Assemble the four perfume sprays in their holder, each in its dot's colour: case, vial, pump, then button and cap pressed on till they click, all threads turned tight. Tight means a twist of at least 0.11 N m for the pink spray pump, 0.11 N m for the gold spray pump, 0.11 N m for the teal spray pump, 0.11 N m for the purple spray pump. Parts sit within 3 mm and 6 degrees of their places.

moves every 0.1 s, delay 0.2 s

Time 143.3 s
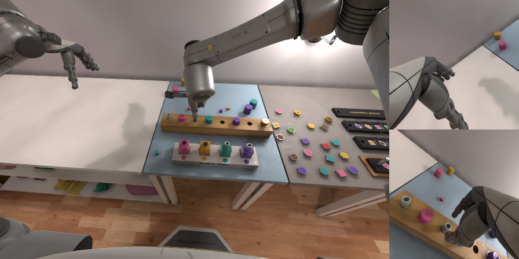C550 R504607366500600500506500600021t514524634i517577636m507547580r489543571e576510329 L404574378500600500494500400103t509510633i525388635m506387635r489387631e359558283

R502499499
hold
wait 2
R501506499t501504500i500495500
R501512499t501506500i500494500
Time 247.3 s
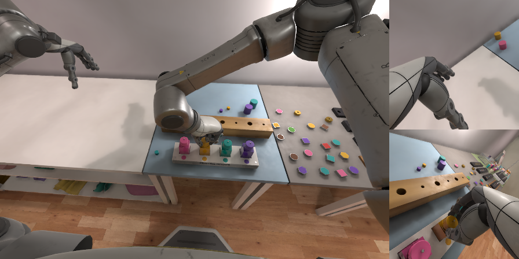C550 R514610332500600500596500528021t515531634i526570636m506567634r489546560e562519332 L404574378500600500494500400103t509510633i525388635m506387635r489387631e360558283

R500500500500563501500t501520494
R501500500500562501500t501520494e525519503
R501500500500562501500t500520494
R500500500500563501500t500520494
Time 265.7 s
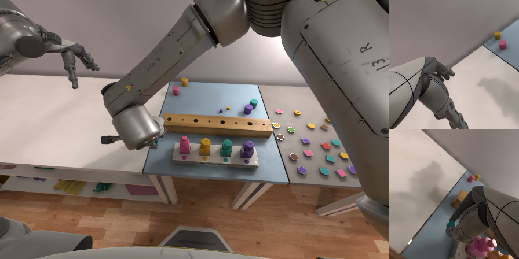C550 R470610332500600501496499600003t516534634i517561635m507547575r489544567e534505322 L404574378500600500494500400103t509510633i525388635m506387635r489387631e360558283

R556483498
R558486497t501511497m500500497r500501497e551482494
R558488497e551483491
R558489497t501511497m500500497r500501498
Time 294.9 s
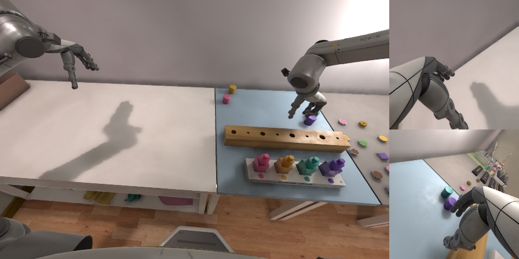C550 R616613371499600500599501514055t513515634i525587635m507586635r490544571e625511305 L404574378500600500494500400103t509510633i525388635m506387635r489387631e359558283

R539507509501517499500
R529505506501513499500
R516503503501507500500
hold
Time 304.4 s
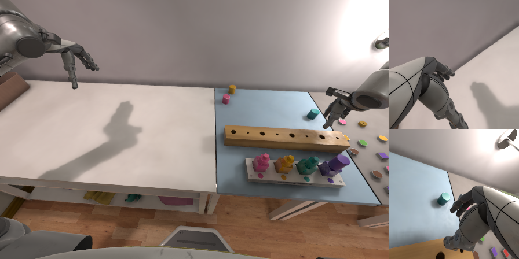C550 R637611363500600499560501580055t513515634i526586636m507586635r489544571e649513272 L404574379500600500494500400103t509510633i525388635m506387635r489387631e359558283

R516512543502491500500
R513509534502493500500
R509507523502494500500
R505503512
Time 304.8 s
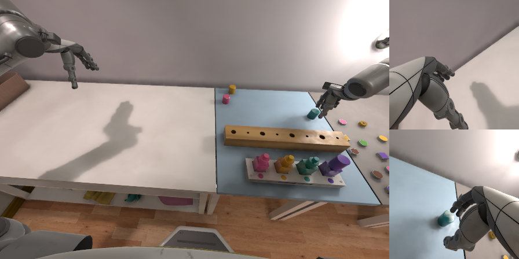C550 R643616382500600499548501588055t513515634i526586636m507586635r489544571e644519285 L403574378500600500494500400103t509510633i525388635m506387635r489387631e359558283

hold
hold
hold
hold
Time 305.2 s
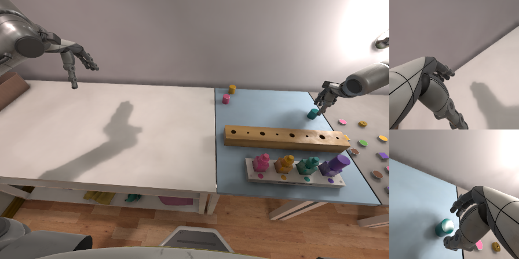C550 R645617386500600500544500590055t513515634i526586636m507586635r489544571e643523288 L403574378500600500494500400103t509510633i525388635m506387635r489387631e359558283

hold
R499505500t501504500i500496500m500497500
R499510500t501505500i500495500m500495500
R499514499t501505500i500495500
R500513499t501504500i500494500m500495500
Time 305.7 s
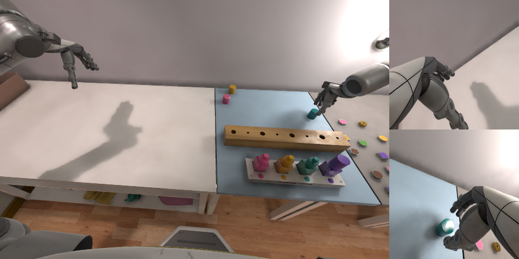C550 R645618387500600500544500590054t513515634i526586636m507586635r489544571e643523289 L403574378500600500494500400103t509510633i525388635m506387635r489387631e359558283

R501511498t501503500i500494500m500495500
R500507499t500503500i500494500m500495500e496503508
R500503499t500503500i500494500m500495500
Rt500503500i500494500m500495500
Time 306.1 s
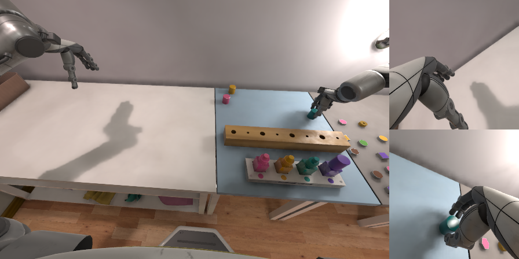C550 R645624387500600500544500590041t514521634i526578636m506579635r489544571e643526291 L403574378500600500494500400103t509510633i525388635m506387635r489387631e359558283

Rt500503500i500494500m500495500
Rt501504500i500494499m500495500
R499498498t500499500i499499499m500495500
R498491496500498500500t500501500i499498500m501500500
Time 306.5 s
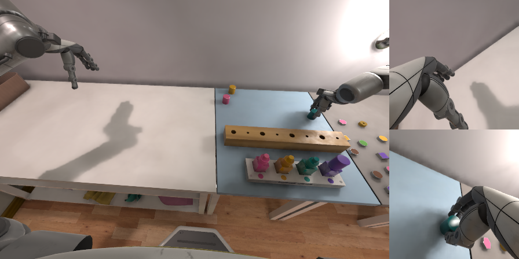C550 R645625387500600500544500590032t514524634i526571636m506573635r489544571e642526292 L403574378500600500494500400103t509510633i525388635m506387635r489387631e359558283

R495483492500497500500t501515497i499493498m500495498r500500499
R488476481500494500500t503528492i498487496m500490495r500500497
R480474469500492500500t503532490i498484495m499487494
R474476458500490500500t503532490i497483495m499486494r500500497
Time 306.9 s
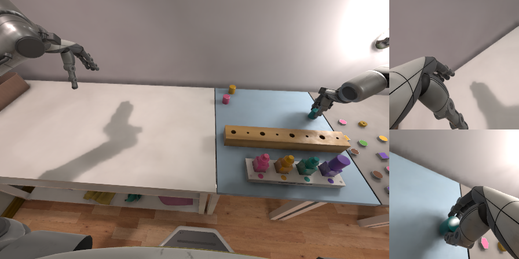C550 R644622385500600500542500591030t514524634i526569636m507571635r489544571e643524289 L403574378500600500494500400103t509510633i525388635m506387635r489387631e359558283

R471478453499489500500t503533489i497482494m499485494r500500497
R470480451499489500500t503533488r500500497
R469480450499488500500t503533488r500501497
R468480450499488501500t503533488r500501497
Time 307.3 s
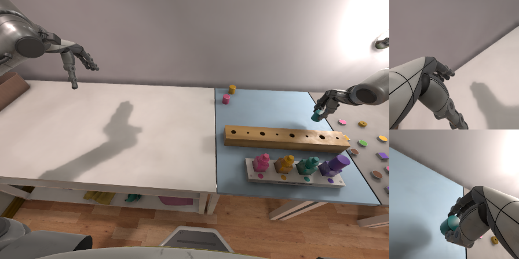C550 R635612371500600501530499595027t515526634i526569636m506570635r489544567e649517274 L403574378500600500494500400103t509510633i525388635m506387635r489387631e359558283

R468480450499488501500t503533488r500501497
R469481450499489501500t503532488m500485493r500501497
R469481450499489501500t503532488
R469481450499488501500t502532488r500501498
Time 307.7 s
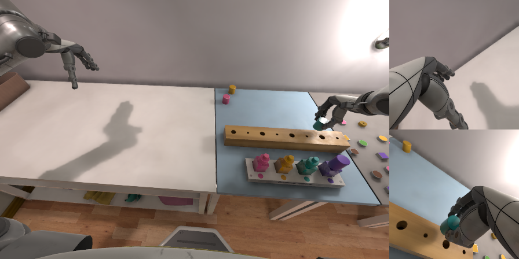C550 R623604351501600501514499599027t515526634i526569636m506570635r489545563e654515255 L403574379500600500494500400103t509510633i525388635m506387635r489387631e359558283

R469483451499488500500t502533489
R470488452499489500500t502533489r500501499
R472493455498490501500t502533489e500513466
R477498463498492501500t502533489i497482493
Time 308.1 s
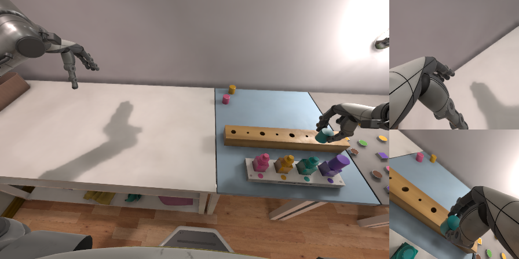C550 R611597331501600501498499600027t515526633i526569636m507570635r489546560e656518236 L403574379500600500494500400103t509510633i525388635m506387635r489387631e359558283

R483501473499494501500t502533489m499485494
R491502485t502533489
Rt502533489
R499500499t502533488
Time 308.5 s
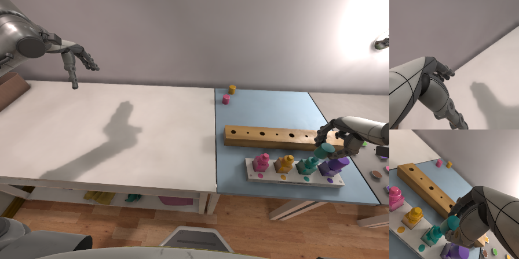C550 R601596316501600501487500599027t515526634i526569635m507570635r489547560e656523224 L403574379500600500494500400103t509510633i525388635m506387635r489387631e359558284

Rt502533488m500486494
R500500498500499500500t502533488
R500505499t502533489
R499510500t502533489
